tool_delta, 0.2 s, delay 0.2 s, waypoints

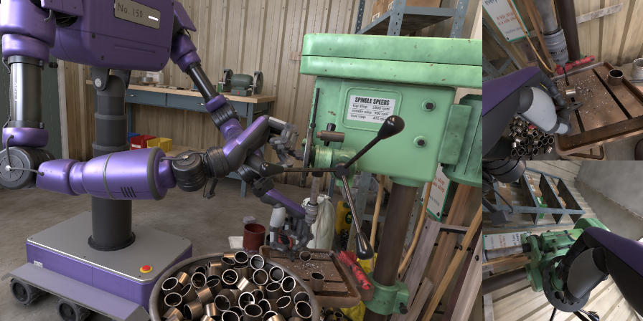R 205 210 902, 98 15 -13, 20 -73 65, 0, tips 37 77 140, 31 81 217, 11 76 130, -17 70 116, -39 68 105. L 233 607 1056, 5 95 -32, -99 0 -15, 6, tips 29 -58 196, 31 -101 198, 11 -79 109, -17 -75 98, -38 -73 89. Camera 612, 2 25 97, 100 -9 0

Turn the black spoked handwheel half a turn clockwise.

R466524495500500500500t500500500i499506502m500500501r500500500l500500500 L500500501500500500494t500492498i501507497m500501501r500500500l501501500
